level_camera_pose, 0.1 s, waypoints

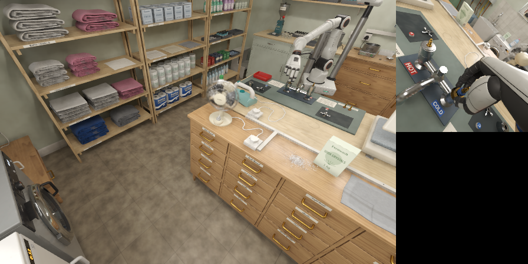R 810 676 1453, -2 100 1, -36 0 -93, 24, tips 21 44 176, 34 89 178, 8 89 177, -15 61 79, -31 60 72. Base. Camera 1662, 2 66 75, 100 -2 0
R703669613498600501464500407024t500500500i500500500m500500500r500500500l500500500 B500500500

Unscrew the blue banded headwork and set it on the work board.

R702669613499600500494500400010t502521493i498489496m500491497l501500500
